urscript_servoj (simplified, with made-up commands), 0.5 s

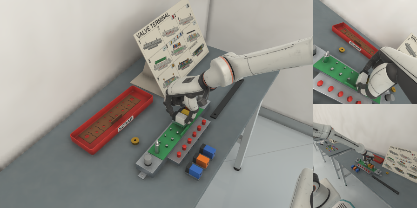R joints 9 8 119 8 19 -21, 628 -57 908, 1 0 -100, 100 -7 1, 28, tips 21 32 176, 22 99 178, 9 64 89, -15 61 80, -31 59 72. Torso joints 449. Base. Camera 306 631 1695, 38 -61 -69, -86 -51 -1
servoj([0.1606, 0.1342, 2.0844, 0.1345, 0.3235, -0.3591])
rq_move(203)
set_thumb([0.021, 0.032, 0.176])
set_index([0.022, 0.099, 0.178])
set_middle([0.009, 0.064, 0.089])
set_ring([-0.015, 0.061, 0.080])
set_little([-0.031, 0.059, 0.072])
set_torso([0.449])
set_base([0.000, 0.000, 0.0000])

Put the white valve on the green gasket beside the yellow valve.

servoj([0.1584, 0.1559, 2.0962, 0.1605, 0.2836, -0.3636])
rq_move(231)
set_thumb([0.023, 0.056, 0.170])
set_index([0.025, 0.076, 0.172])
set_middle([0.009, 0.063, 0.090])
set_little([-0.030, 0.059, 0.072])
